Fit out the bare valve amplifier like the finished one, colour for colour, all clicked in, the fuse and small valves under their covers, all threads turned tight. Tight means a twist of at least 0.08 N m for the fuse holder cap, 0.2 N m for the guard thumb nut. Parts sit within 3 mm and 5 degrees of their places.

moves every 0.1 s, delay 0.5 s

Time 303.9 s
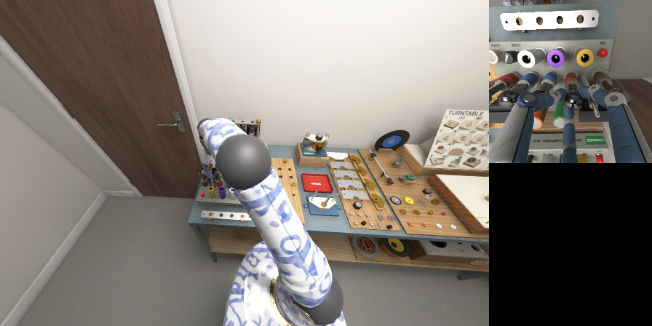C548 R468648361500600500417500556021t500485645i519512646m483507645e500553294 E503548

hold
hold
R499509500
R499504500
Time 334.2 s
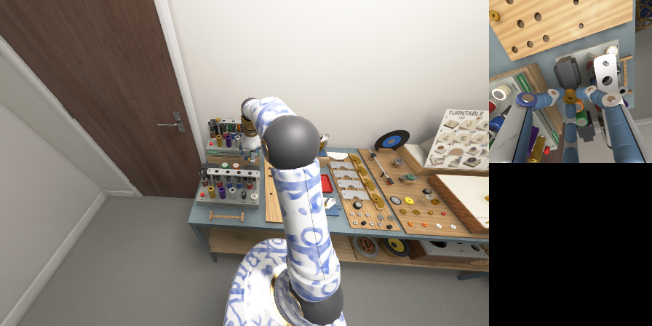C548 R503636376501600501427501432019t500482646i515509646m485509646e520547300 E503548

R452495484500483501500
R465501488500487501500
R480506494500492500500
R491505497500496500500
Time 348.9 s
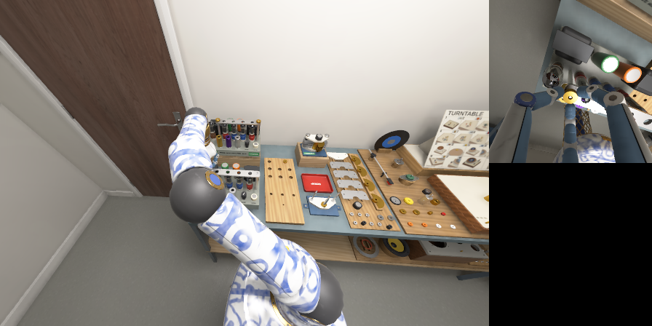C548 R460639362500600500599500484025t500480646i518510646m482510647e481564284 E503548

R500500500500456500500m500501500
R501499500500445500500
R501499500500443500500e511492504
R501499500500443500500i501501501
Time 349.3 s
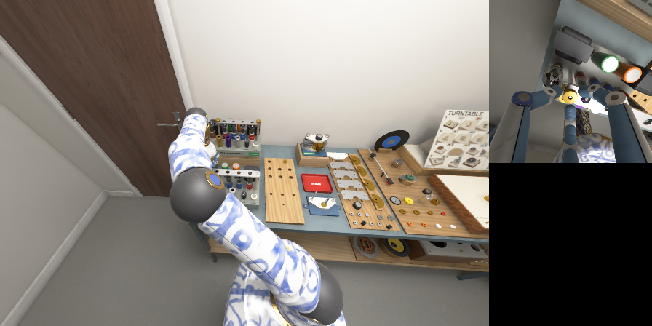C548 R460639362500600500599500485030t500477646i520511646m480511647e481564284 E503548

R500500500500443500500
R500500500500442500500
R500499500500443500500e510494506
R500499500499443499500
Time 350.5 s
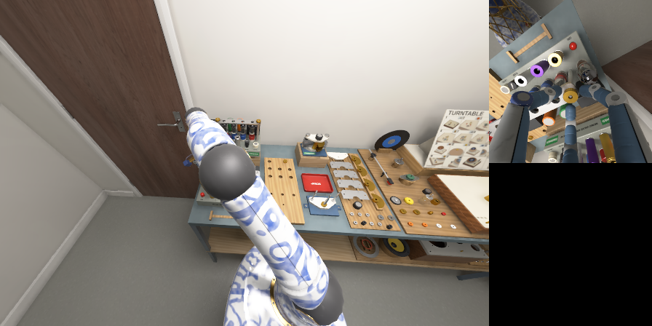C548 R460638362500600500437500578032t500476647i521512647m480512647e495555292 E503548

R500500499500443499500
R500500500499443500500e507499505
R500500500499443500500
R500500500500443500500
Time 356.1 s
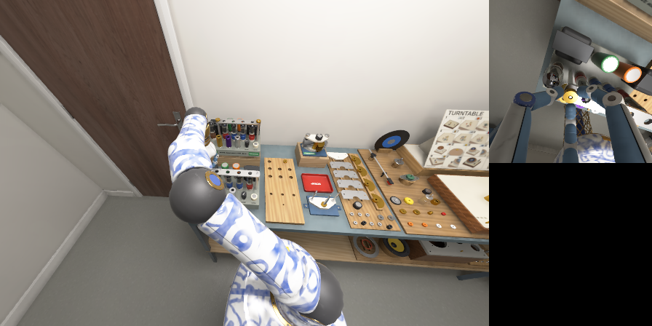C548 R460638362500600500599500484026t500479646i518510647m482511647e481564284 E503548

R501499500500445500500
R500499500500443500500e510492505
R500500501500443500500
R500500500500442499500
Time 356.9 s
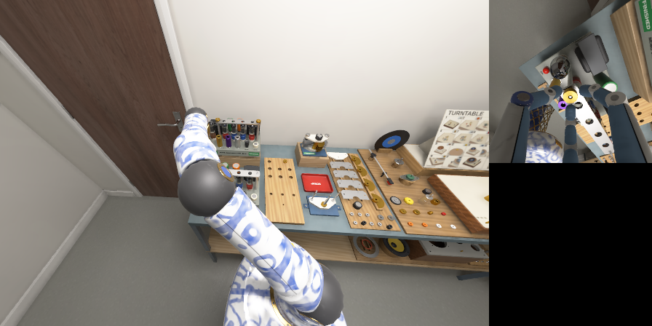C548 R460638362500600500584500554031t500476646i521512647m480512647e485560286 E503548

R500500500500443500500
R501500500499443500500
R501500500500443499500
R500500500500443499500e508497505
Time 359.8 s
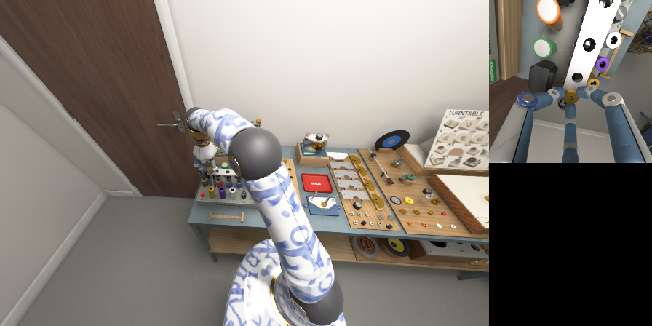C548 R460638362500600500473500404021t500482646i516509646m484509647e506553299 E503548

R500499500501557500500
R500499500501557500500e488503492
R500499500500558500500
R500499500500557500500
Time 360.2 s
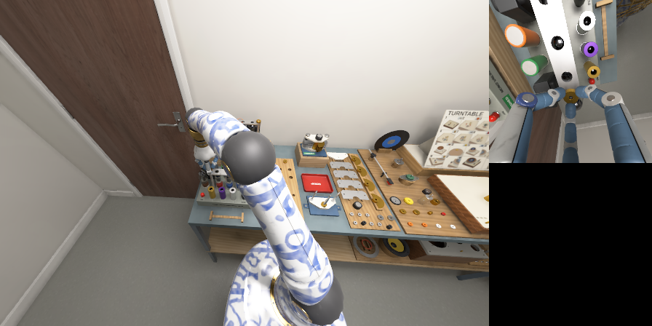C548 R460639362500600500415500447020t500482646i517508646m484509646e502553296 E503548

R500500500500557500500
R500499500501557500500
R500499501501557500500e488505492
R500499501501558501500
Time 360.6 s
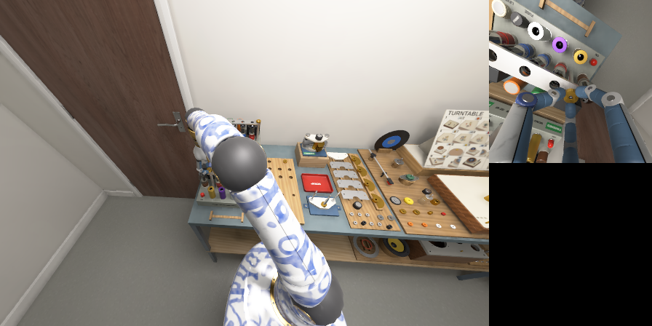C548 R460638362500600500404500528020t500482646i516508646m485509646e497554293 E503548

R500500500500558501500
R501500500500557501500
R500501500500557500500t500505499i493499498m506495497e487508494
R500503499500557500500t500500501i496498498m504498498
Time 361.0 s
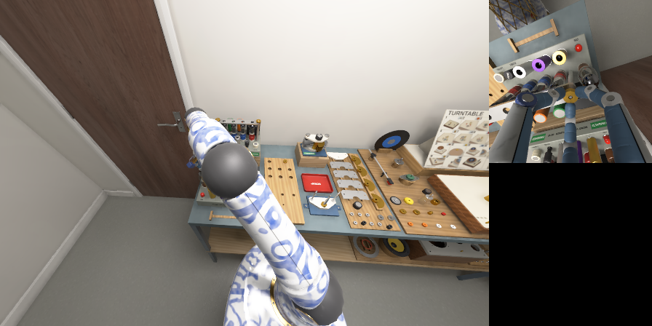C548 R460638362500600500447500585020t500482646i516508646m485509646e495555292 E503548

R500503499500558500500t500501500i495497497m505498497
R500503500500557500500i494496497m507497497
R499503500500557500500t500502499i493496496m507496496e486511494
R499503500500558500500t500503499i492495496m509496496
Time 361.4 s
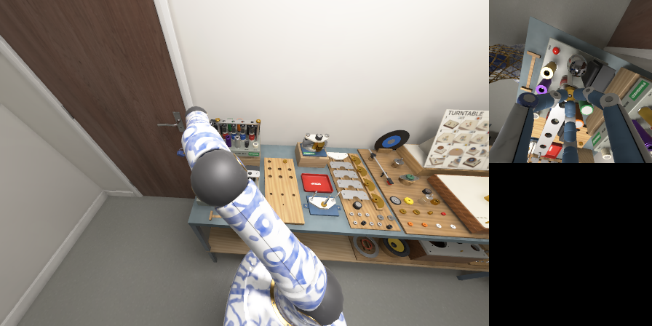C548 R460638362499600500527500596011t500487644i512507645m488506645e490557289 E503548

R499503500500553500500
R499503500500534500500
R499503500500513500500
hold
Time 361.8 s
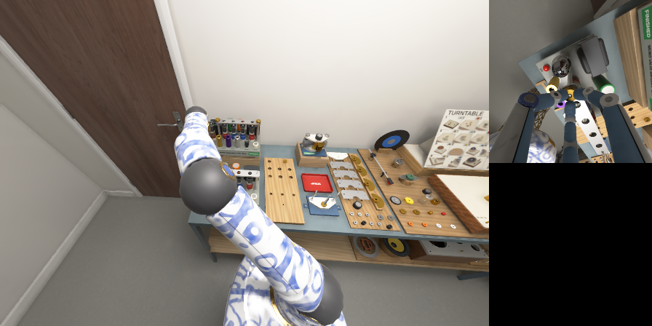C548 R460638362500600500590500544011t500487644i512507645m488507645e485560286 E503548

hold
R499501500
R499499500m509495495
Rt500499500i496497497m505497497
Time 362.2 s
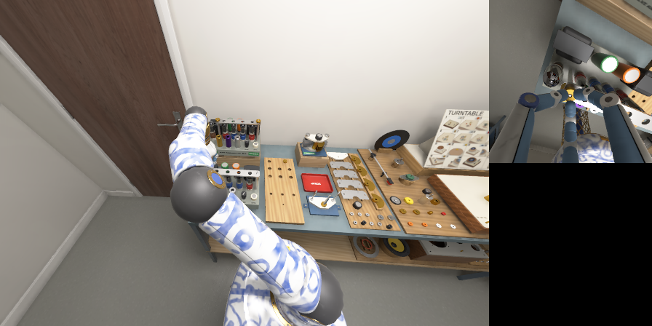C548 R460637362500600500599500483011t500487644i512507645m488507645e481563284 E503548

Rt500493502i503502500m497502500
Rt500489502i508505501m492505501
R500499500i510505502m491505502
Rt500494501i507504501
Ri503502501
R500500500
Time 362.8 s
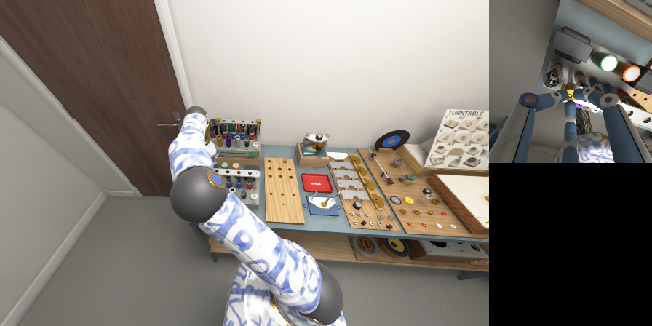C548 R460637362500600500599500483011t500488644i512507645m488507645e481563284 E503548

R500500500500496500500
R500500500500477500500
R501500500500456499500e506494503
R501500500500445499500
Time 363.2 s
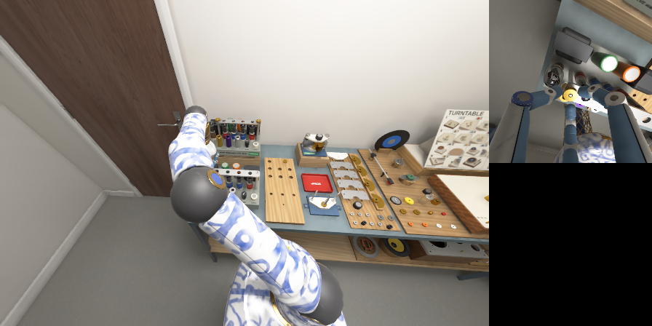C548 R460637362500600500599500484030t500477646i520512646m480511647e481563284 E503548

R500500500500443500500
R500500500499442500500
R500499500499443500500e510494505
R500499500500443500500
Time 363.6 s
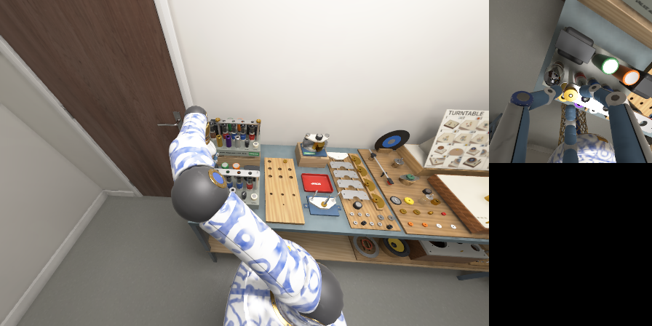C548 R460637362500600500600500506032t500476646i521512647m479512647e483562285 E503548

R500500500500443500500
R501500500500443500500
R501500501500443500500
R500500500500443499500e509496506
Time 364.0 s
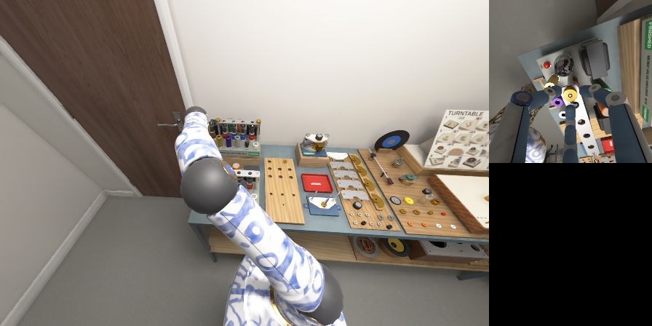C548 R460637362500600500570500571032t500476646i521512647m479512647e487559287 E503548

R500499500500443499500
R500500500499443500500
R501500500499443500500
R500500500500443500500e508498505
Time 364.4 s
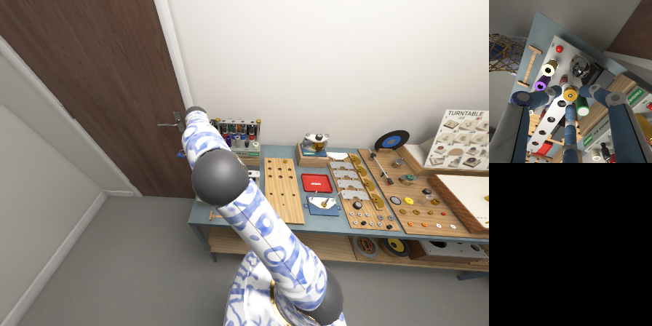C548 R460637362500600500484500599032t500476646i521512647m479512647e493556290 E503548

R500499500500443500500
R500500500500443499500
R501500500500443500500
R500500500500443500500
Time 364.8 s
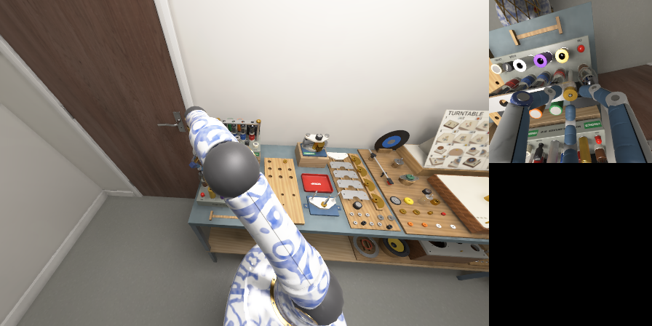C548 R460637362500600500422500563032t500476646i521512647m479512647e496554292 E503548

R500499500500442500500e507499505
R500500500500443499500
R500500499500447500500
R501500500500466500500
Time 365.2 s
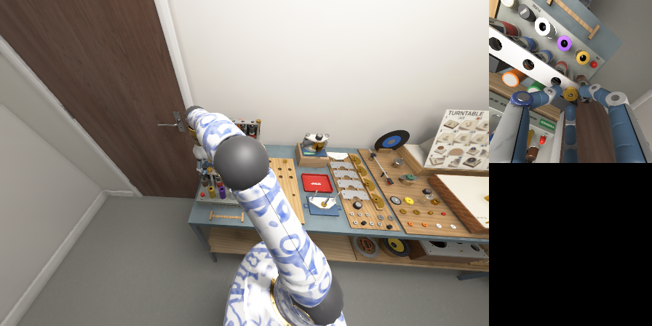C548 R460637362500600500403500474032t500476646i521512647m479512647e501553295 E503548

hold
hold
hold
R500502500
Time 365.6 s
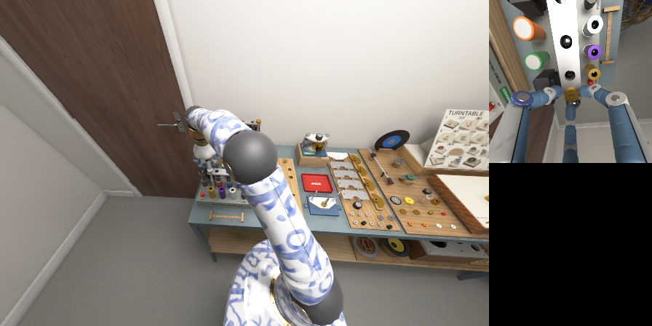C548 R460637362500600500446500416032t500476646i521512647m479512647e504552297 E503548

R500504500t500502500i497498500m503498500
Rt500505500i496497500m505497500
R500501500i495497500
Rt500505500i495497499m505497499
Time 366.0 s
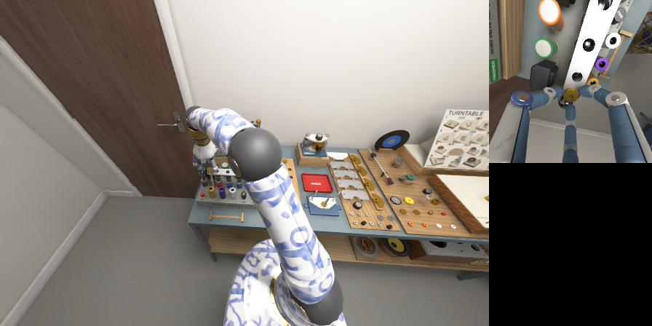C548 R460637362500600500473500404032t500476646i521512647m479512647e505552298 E503548

Rt500505500i495497499m501499499
Ri500500499
Rt500501499i496498498m504498498
Rt500504497i492495496m510495496
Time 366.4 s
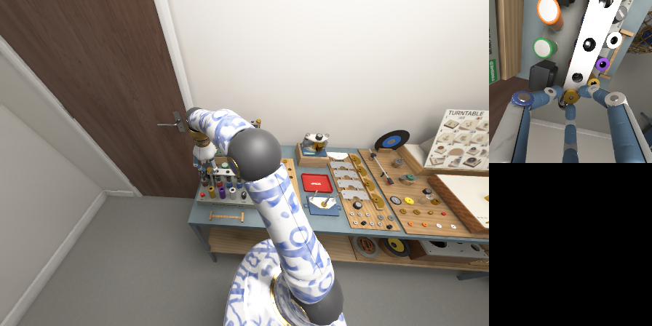C548 R460638362500600500473500404028t500478646i519511647m481511647e505552298 E503548

Rt500508496i487492494m514492494
Rt500509496i486492493m514492493
R500500500500503500500
R500500500500523500500
R500500500500544500500
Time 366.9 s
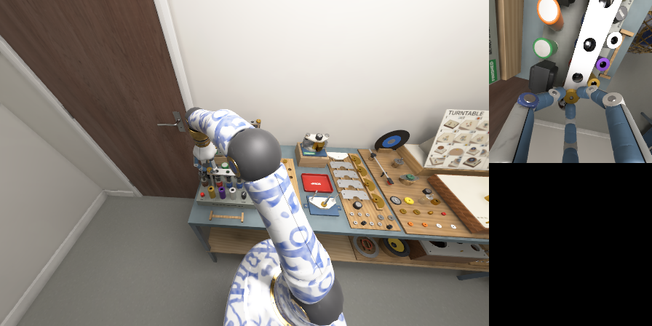C548 R460638362500600500473500404020t500483646i516509646m484509646e505552298 E503548

R500500500500555500500i487494494
R500500500500557500500e489501493
R500499500500558500500
R500499500500558500500
R500500500500557501500
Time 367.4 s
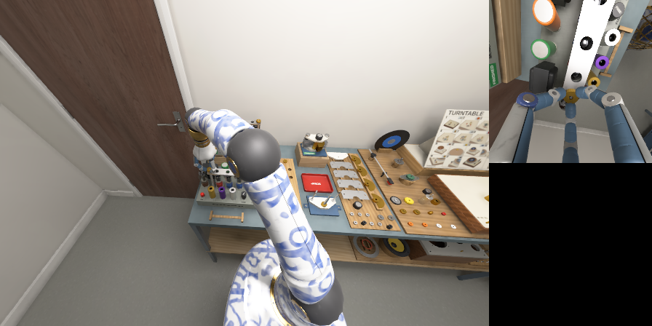C548 R460638362500600500452500412019t500483646i516508646m485509646e504553297 E503548

R500500500501557501500e489503492
R500500500500557500500i486495493m511493494
R500500500500557500500
R500499500500558500500
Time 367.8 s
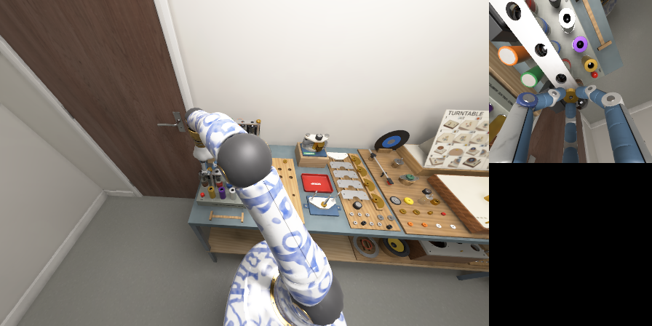C548 R460639362500600500403500476019t500483646i516509646m485509646e499554295 E503548

R500499500501558500500
R500500501500557500500e487506493
R500500501500557500500
R500500500500557500500
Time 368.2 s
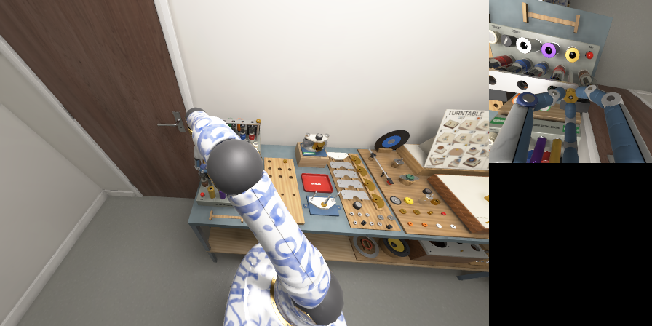C548 R460639362500600500412500547019t500483646i516508646m485509646e496554293 E503548

R500500500501557500500i488494495m513494494
R500500500501557500500
R500500500501557500500e487508493
R501500500500558501500
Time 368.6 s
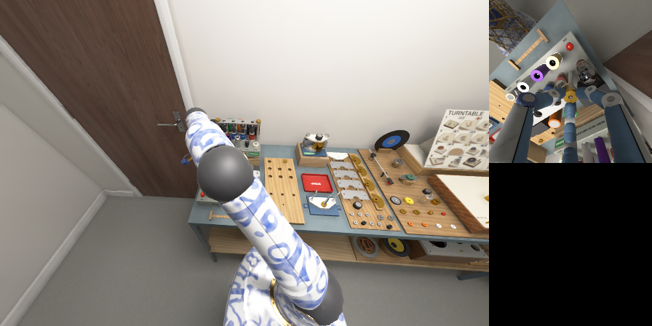C548 R460639362500600500476500597019t500483646i515509646m484508646e492556290 E503548

R501500500500557500500
R500500500500557500500e487511495
R500500500501553500500
R500500500501534500500
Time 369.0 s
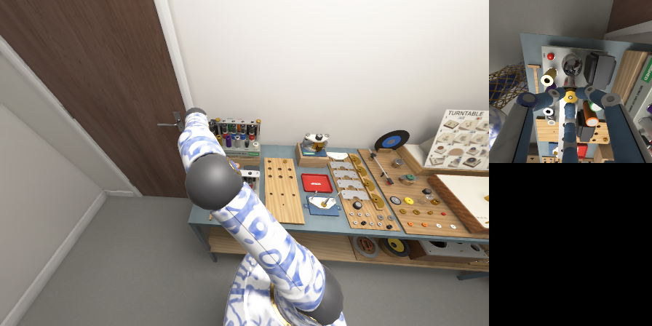C548 R460639362500600500564500577019t500483646i515509646m484509647e486560287 E503548

R500500500500513500500
hold
Rt500507496i489496494m510494495
Rt500506497i492497496m507495496
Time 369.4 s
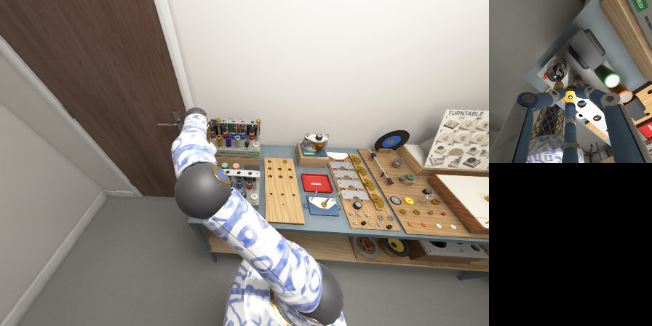C548 R460639362500600500600500504019t500483646i515508647m485509646e481564284 E503548

Rt500502499i497499499m503498499
Rt500499500i501500500m500501500
Rt500498500i501500500m499501500
Rt500498500i501501500m499501500
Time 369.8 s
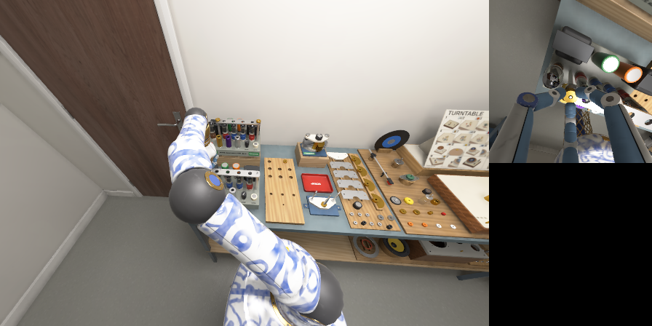C548 R460639362500600500599500484019t500483646i515508647m485509646e480564284 E503548

Rt500498500i502501500m498501500
Rt500496500i504503499m496502499
Ri504502500m497502500
hold
Ri501501500m499501500
R501499500t500499501
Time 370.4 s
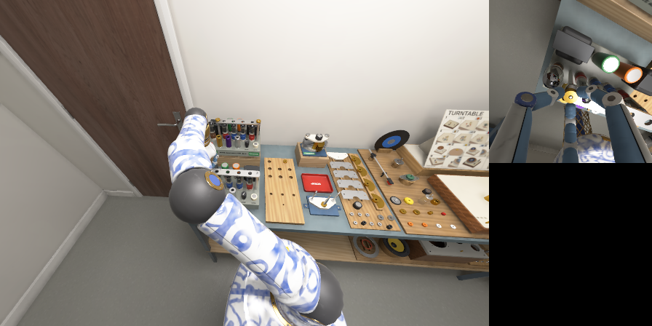C548 R460639362500600500599500484024t500481646i517510647m483510647e480564284 E503548

R501498500
R501497500500497500500
R500498500500478500500
R500499500500458500500
R500499501500448500500
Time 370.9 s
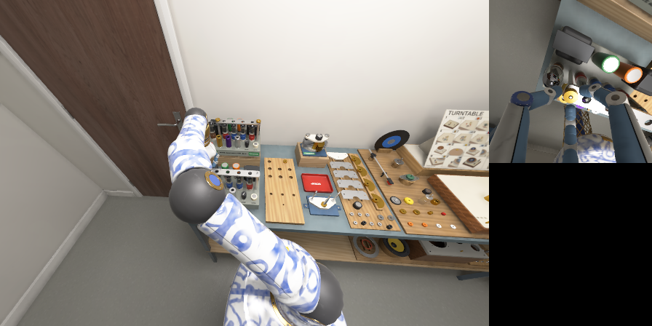C548 R460639362500600500599500484031t500477646i521512647m480512647e481564284 E503548

R500499500500446500500e509493504
R500500500500445500500
R500500500500445500500
R501500500500445499500
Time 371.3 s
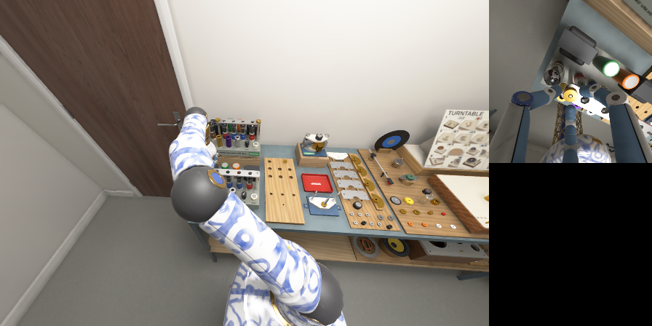C548 R460638362500600500600500506032t500476647i521512646m480512646e482563284 E503548

R501500500500445499500
R500500500499445500500e509495506
R500499500499446500500
R500500500500445500500
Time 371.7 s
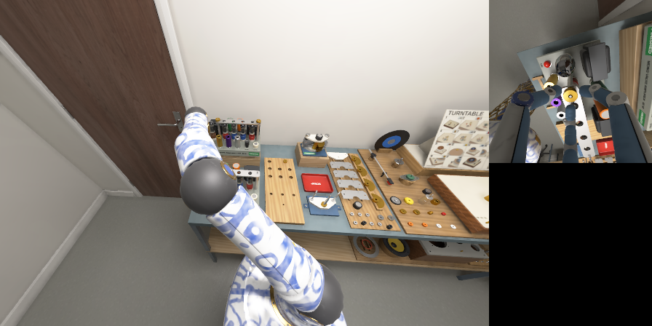C548 R460638362500600500566500575032t500476647i521512646m480512646e486560286 E503548

R501500500500445500500
R501499500499445500500
R500499500500445499500e508498506
R500500500500445500500
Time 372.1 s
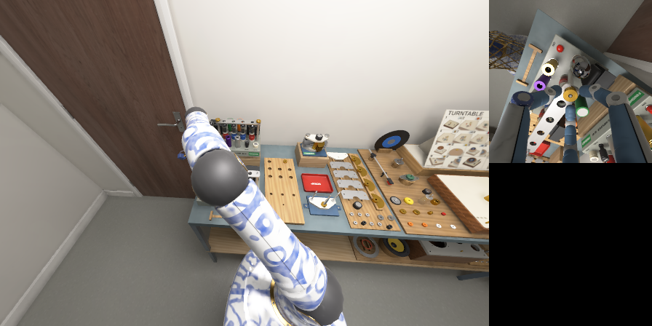C548 R460638362500600500492500600032t500476647i521512646m479512646e490557289 E503548

R500500500500446500500
R501500501500446500500
R500500500500445499500
R500500499500445499500e506499505
